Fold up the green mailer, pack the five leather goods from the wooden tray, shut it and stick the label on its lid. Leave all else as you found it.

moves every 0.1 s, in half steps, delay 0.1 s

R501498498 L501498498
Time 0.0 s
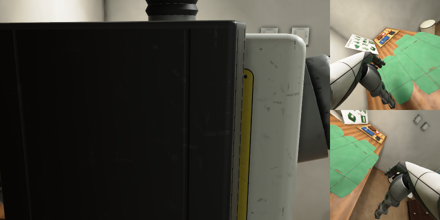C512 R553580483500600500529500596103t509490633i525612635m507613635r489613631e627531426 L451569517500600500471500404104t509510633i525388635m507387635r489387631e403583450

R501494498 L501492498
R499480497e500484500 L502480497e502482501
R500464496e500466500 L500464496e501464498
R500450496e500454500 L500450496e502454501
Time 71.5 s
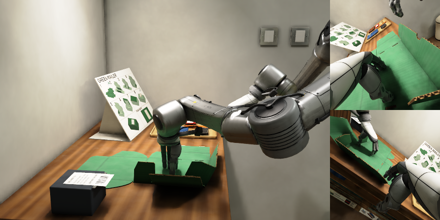C512 R564592562498600499401498513079t511503634i525599635m506599635r489600631e633575629 L505609522500600500500500400079t511497634i525401636m506401635r489400632e558547430

R468584512e515508497
R457550510 Lm501499501
R457518507 Li500499500
R459504507m500501500 Li500498500m501498501
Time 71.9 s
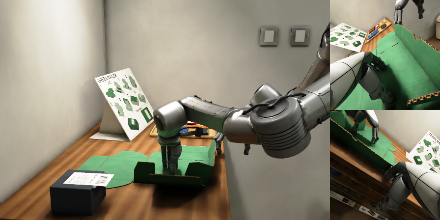C512 R559608564498600500402498517079t511503634i525599635m506598635r489600631e638577628 L505609522499600501500501400080t511498634i525402635m506402635r489400632e558548431

R458500506
R452498503
R448498493 Lm501497502
R450500483e453498482
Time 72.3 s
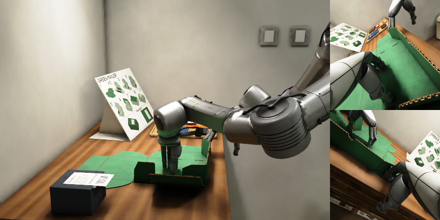C512 R550608565498600500401498517079t511503634i525599635m506599636r489600631e632576626 L505609522499600501500501400080t511498634i525402636m506402635r489400632e558548430

R454498471e452500475 Li500497500
R464498458e457506466
R475498451e460508461 L503520495497502498500i500501500m500496502
R487496451500500493500 Lt500498500
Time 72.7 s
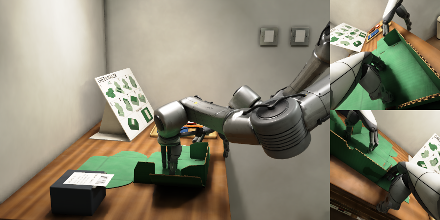C512 R540608560498600500402499517079t511503634i525598635m506599635r489600631e623577621 L505609522499600501501501400081t511498634i525399636m507402635r489400632e558548430

R496492454498500487500 Lm500495502
R507492456498498487500
R517494459497498489500i500501501
R524496463499500490500 Lm500495502
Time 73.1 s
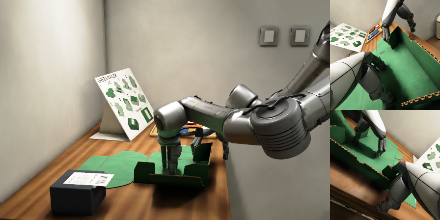C512 R539607550505600499402505517080t511503634i525599635m506599635r489600631e616578612 L505609522499600501500501400080t511498634i525401635m507402635r489400632e558548430

R525498468 Lt500498501
R520500481499500497500i500498500 Lm500494502
R511500493
R505500499i500497500
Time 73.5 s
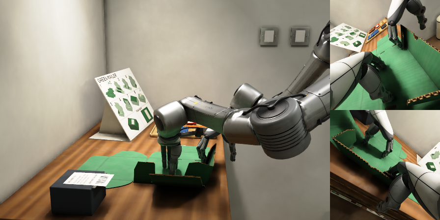C512 R544607543510600498402510517081t511503634i525601636m506599635r489600631e615581608 L505609522499600501500501400080t511497634i525401636m507401635r489400632e558548430

hold
hold
Lt500501500m500495501
Ri500497500 Lt500497500i500502500m500500501
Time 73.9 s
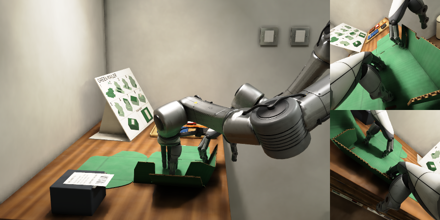C512 R545607543510599498402510517080t511503634i525600636m506599635r489600631e615581607 L505609522499600501500501400080t511497634i525401636m507401635r489400632e558548430

Lt500492500i500505500m500502500
Lt500490500i500506500m500502500
R493500508 Lt500491500i500504500
R478500522501500503500 L503520495t500493501i500503501m500501501
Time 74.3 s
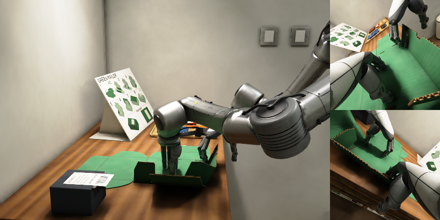C512 R545607543510599498402510517080t511503634i525600635m506599635r489600631e615581607 L505609522499600501500501400080t511498634i525402635m507402634r489400632e558548430

R469502538501500505500 Lt500495501i500502501
R474506550502500513500e513484542 Lt500496500m500500501
R484506560502500517500 Lt500496500
R498506563503500515500i500501500 Lt500494500i500503500m500501500
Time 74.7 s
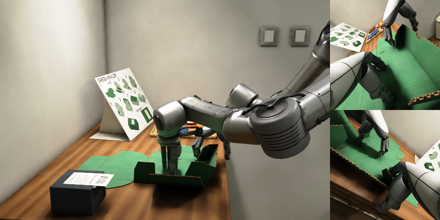C512 R540607550505600499402506517079t511503634i525598636m506599635r489600631e616578613 L505609522499600501500501400079t511497634i525401636m507402635r489400632e558548431

R507488557 Lt500495501i500502500
R508452539501500503500 Lt500496501m500500501
R502418520i500501500e473466531 Lt500497500i500501500
R495402513e453456530
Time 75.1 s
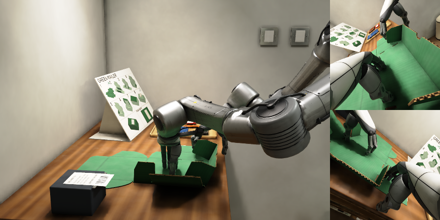C512 R540603562498600500401498517079t511503634i525598636m506599635r489600631e622575622 L505609522499600500500500400080t511497634i525402635m507402634r489400632e558548431

R494412510e454462520
R495452504
hold
R498498499 Lt500498501
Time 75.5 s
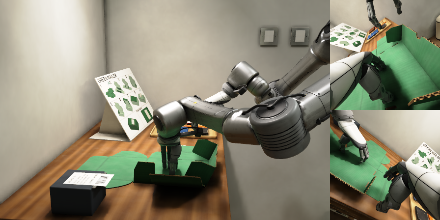C512 R539587564498600500401498517080t511503634i525599636m506599635r489600631e614568626 L505609522499600501500501400080t511498633i525401635m507402635r489400632e558548430

R500498500
R514498499 Lt500498500
R550500497 Lm500499501
R580502493
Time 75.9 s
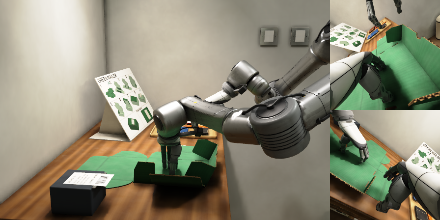C512 R540587564498600500401498517080t511503634i525599636m506599635r489600631e615569626 L505609522499600501500501400080t511498634i525402635m507402635r489400632e558548431

R592502493
R591504495e552514509
R585516493e558520503 Li500500501
R570530494e597566452
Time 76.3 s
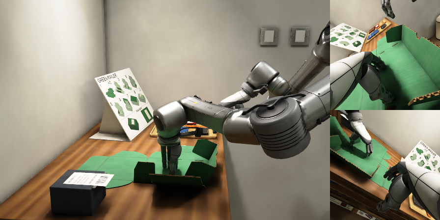C512 R558587563498600500402498517080t511503634i525599636m506599635r489600631e626573628 L505609522499600501500501400080t511498633i525401635m507402634r489400632e558548431

R539558500e605568445
R510580503
R480584507 Li500500499
R463572509
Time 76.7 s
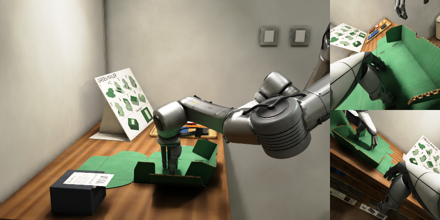C512 R567598563498600500401498517080t511503634i525599636m506599635r489600631e644582622 L505609522499600501500501400080t511497633i525401636m507401635r489400632e558548431

R461542508
R462516506
R454502508
R444500509e459490504
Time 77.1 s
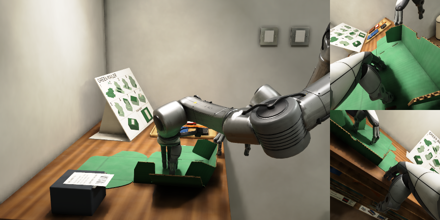C512 R560608564499600500401499517080t511503634i525599636m506599635r489600631e644582622 L505609522499600501500501400080t511498633i525401635m507402634r489400632e558548431

R441498506e453490501
R444498498e454494492
R449498484
R453498473501500503500
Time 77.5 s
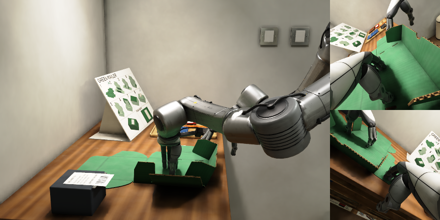C512 R548608565499600500401499517080t511503634i525599636m506599635r489600631e634581621 L505609522499600501500501400080t511498633i525401635m507402634r489400632e558548431

R463500460
R476500454500500500500
R486496453499500495500
R495494453497500489500
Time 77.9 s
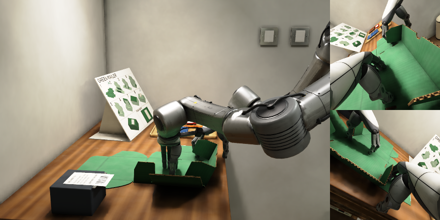C512 R540608558499600500401499517080t511503634i525599636m506599635r489600631e625582614 L505609522499600501500501400080t511498633i525401635m507402634r489400632e558548431

R505492455498500487500
R514494460498500487500e472502472
R522496462499500490500
R524496466499498495500
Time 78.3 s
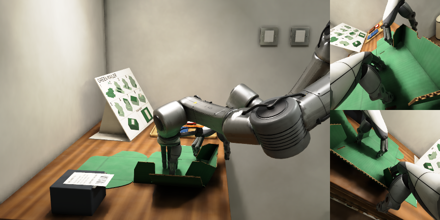C512 R541607548507600499402507517080t511503634i524600636m506599635r489600631e619583606 L505609522499600501500501400080t511498633i525401635m507402634r489400632e558548431

R520496477
R515498490i501498500
hold
hold
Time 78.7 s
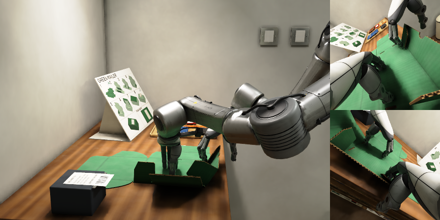C512 R545607543509600498402510516080t511503634i525600635m506599635r489600631e619584603 L505609522499600501500501400080t511498633i525401635m507402634r489400632e558548431

Ri500498500
hold
hold
hold
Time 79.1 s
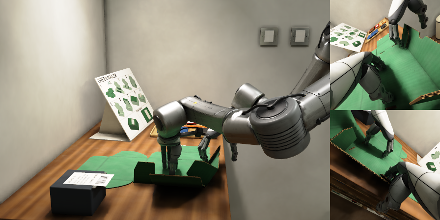C512 R545607543510600498402510516080t511503634i525599635m506599635r489600631e619585603 L505609522499600501500501400080t511498633i525401635m507402634r489400632e558548430

hold
R498500503
R483502518
R468502535501500505500
R471504550503500511500i499499500
R482506559503500515500i499500500
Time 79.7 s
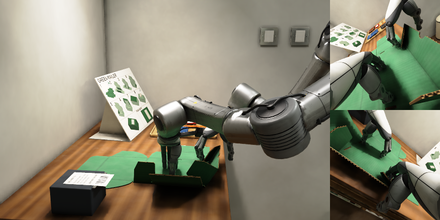C512 R542607547508600499402508516079t511503634i525598635m506599635r489600631e619583605 L505609522499600501500501400080t511498633i525401635m507402634r489400632e558548431

R496506563501502514500i500501500
R506496559501500510500e534488549
R507460541501500505500e508480539
R502424524e480478523
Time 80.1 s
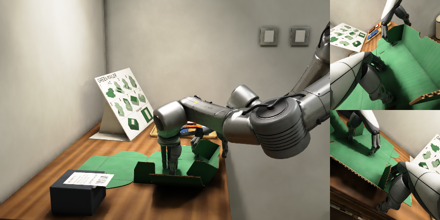C512 R539607560499600500401499517080t511503634i525599635m506599635r489600631e626581615 L505609522499600501500501400080t511498633i525401635m507402634r489400632e558548430

R496404514e461476512
R494408510e454476508
R496442507
R499480502
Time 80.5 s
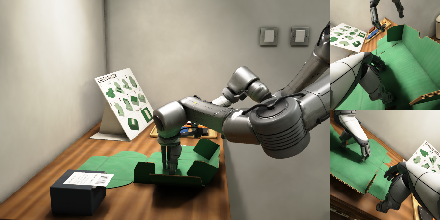C512 R539590564498600500401498517080t511503634i525599635m506599635r489600631e620576619 L505609522499600501500501400080t511498633i525401635m507402634r489400632e558548431

hold
hold
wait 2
R498500499
R497500498
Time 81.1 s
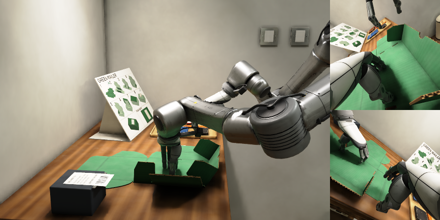C512 R539587564498600500401498517080t511503634i525599635m506599635r489600631e618576619 L505609522499600501500501400080t511498633i525401635m507402634r489400632e558548431

hold
hold
R497500501499496502500 L499516497
R478504506499476502500 L477494500
